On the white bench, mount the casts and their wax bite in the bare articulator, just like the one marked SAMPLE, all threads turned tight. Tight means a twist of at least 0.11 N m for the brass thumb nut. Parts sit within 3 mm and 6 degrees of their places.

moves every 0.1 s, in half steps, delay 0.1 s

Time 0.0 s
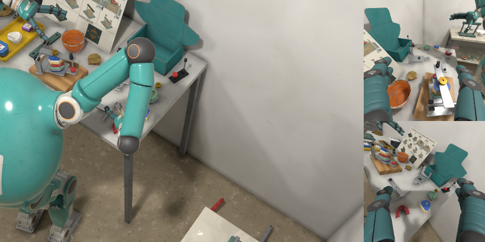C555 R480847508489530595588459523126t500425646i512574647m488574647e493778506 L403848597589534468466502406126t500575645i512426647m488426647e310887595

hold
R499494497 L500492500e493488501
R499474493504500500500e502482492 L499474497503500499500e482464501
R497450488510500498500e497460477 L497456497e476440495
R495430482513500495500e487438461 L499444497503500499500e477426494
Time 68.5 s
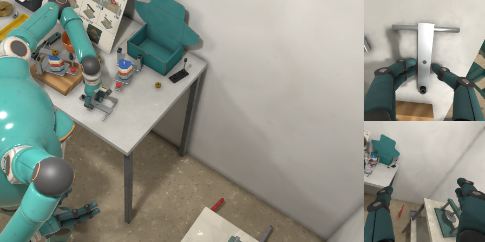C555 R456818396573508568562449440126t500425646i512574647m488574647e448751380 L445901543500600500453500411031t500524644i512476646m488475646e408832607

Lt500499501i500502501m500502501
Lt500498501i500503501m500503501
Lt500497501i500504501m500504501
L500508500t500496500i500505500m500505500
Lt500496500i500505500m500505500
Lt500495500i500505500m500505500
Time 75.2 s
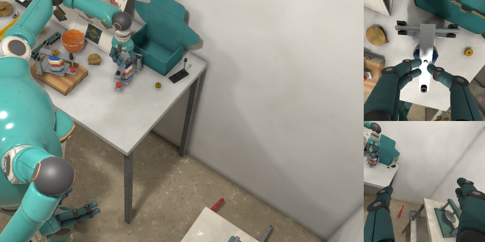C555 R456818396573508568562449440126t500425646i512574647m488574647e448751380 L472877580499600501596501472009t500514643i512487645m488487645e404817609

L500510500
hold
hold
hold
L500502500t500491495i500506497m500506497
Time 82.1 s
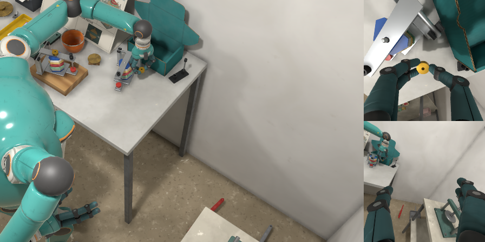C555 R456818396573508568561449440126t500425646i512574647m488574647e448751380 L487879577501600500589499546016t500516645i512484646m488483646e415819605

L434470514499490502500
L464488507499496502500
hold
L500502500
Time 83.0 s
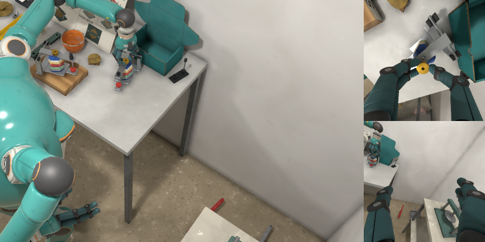C555 R456818396573508568561449440126t500425646i512574647m488574647e448751380 L476873580500600500586500552016t500516645i512484646m488483646e407816608

L489506519498498499500
L491506516
L495504506
L500508500
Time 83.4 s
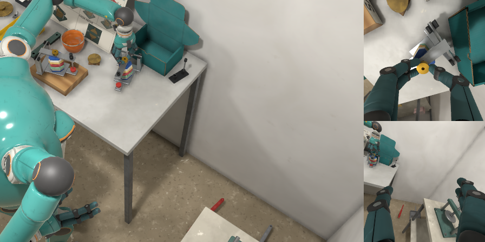C555 R456818396573508568561448440126t500425646i512574647m488574647e448751380 L474874582500600499585500552016t500516645i512484646m488483646e404816609

L501512498
L500514500
L500512500
hold
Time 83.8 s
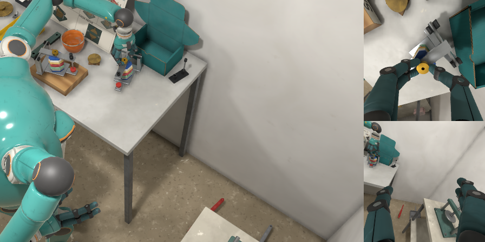C555 R456818396573508568561449440126t500425646i512574647m488574647e448751380 L474876583500600499585500553016t500516645i512484646m488483646e404817609

hold
hold
L500506500500512500500
L501506498500528500500
L499506497500560500500
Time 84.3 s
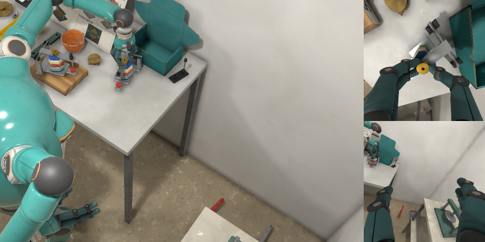C555 R456818396573508568562449440126t500425646i512574647m488574647e448751380 L474877583501600499588500547016t500516645i512484646m488483646e404817609

L499508497501590503500
L499508497501604503500
L499506497500608500500
L497506497500608500500e500498500
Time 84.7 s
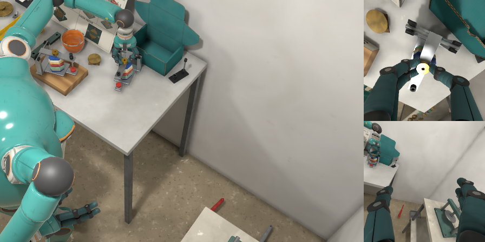C555 R456818396573508568562449440126t500425646i512574647m488574647e448751380 L474877582500600499599500485016t500516645i512484646m488483646e405818609

L497506497502610501500
L496506498501610503500
L496508498501608503500
L496508498501608503500
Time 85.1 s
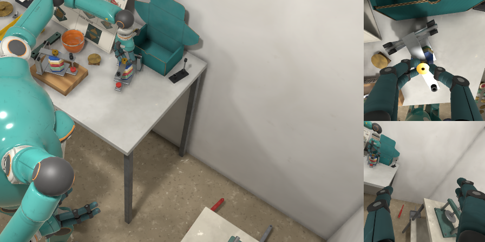C555 R456818396573508568562449440126t500425646i512574647m488574647e448751380 L474877582499600500558500419016t500516645i512484646m488483646e405818609

L496506500500608500500m500513496
L496506500499608502500
L495508502501610503500
L495508502502610501500
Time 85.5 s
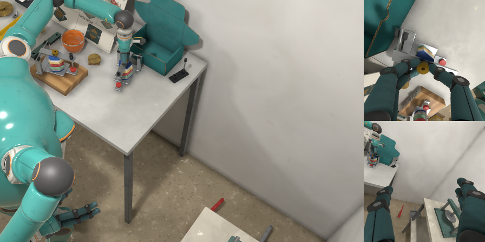C555 R456818396573508568562449440126t500425646i512574647m488574647e448751380 L474877581499600500483500401016t500516645i512484646m488483646e405818609

L497506503502608501500e495494502
L496506505501608503500
L496508505501608503500
L497508505501608503500
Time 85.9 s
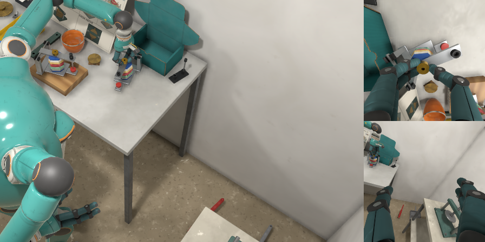C555 R456818396573508568562449440126t500425646i512574647m488574647e448751380 L473877582500600501417501444016t500516645i512484646m488483646e404817609

L498506504501604503500
L498506504499578502500
L498508504500548500500
L498508504500522500500
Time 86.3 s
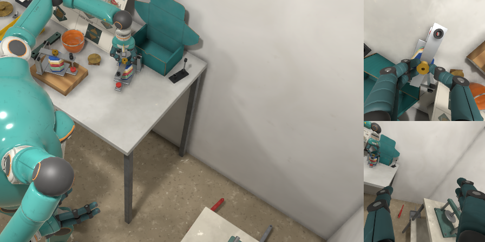C555 R456818396573508568562449440126t500425646i512574647m488574647e448751380 L473877582501600501400501504016t500516645i512484646m488483646e404818609

L499506502
hold
hold
L499504502t500493498i500505499m500507498
L499502502500498500500t500499500i500501500m500501500
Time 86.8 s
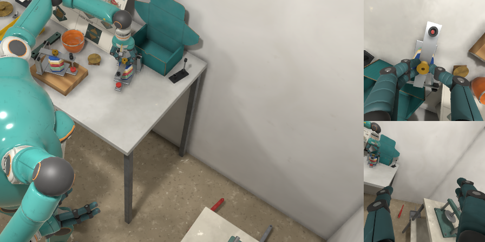C555 R456818396573508568561449440126t500425646i512574647m488574647e448751380 L473877582501600501401501510016t500516645i512484646m488483646e404818609

L499502502500494500500t500501500i500499500m500499500
L499502502501488503500t500503500i500497500m500497500
L499498502499466502500
L500492500500442500500
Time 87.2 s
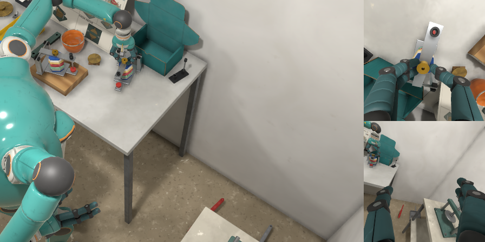C555 R456818396573508568561449440126t500425646i512574647m488574647e448751380 L473876582500600501400500497022t500519645i512481646m488480646e404818609

L500492500500414500500
L501496498500394500500
L503500499498386499500e503494499
L503502499499384497500
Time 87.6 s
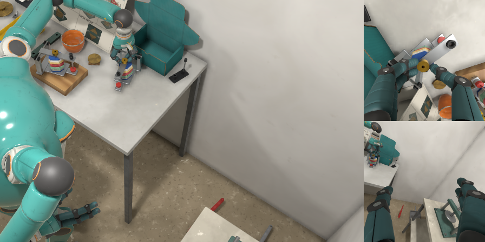C555 R456818396573508568561449440126t500425646i512574647m488574647e448751380 L473875582499600501427500432023t500520645i512480646m488480646e405817609

L503502499500384500500t500501500
L501500498500384500500i500499500
L503500499498382499500t500501500m500499500
L502500501499382497500t500502500
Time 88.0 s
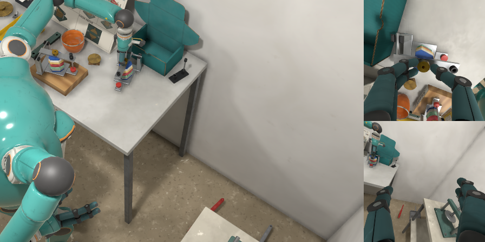C555 R456818396573508568561449440126t500425646i512574647m488574647e448751380 L474875582499600500505500400024t500521645i512480646m488480646e405817609

L502500501500384500500i500499500
L502500501500384500500e500494500
L502500501498384499500
L501500503499382497500
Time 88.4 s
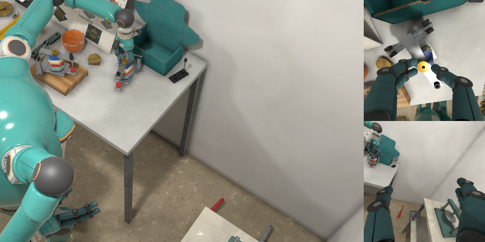C555 R456818396573508568562449440126t500425646i512574647m488574647e448751380 L474875582499600499579500439026t500522645i512479646m488479646e405816609

L499502502500382500500
L499502502500384500500
L499500502498384499500
L499500502498384499500e496492500
